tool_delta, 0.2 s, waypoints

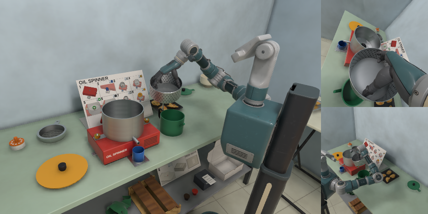R 57 421 1033, 2 100 -1, -98 1 -18, 96, tips 17 -17 121, 25 124 115, 4 99 125, -12 122 115, -28 70 109. Base. Camera 1488, 3 46 89, 100 -6 0

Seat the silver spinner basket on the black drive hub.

R519553483500500502500t502486493i498505497m500500500r494513491l500501500 B500500500
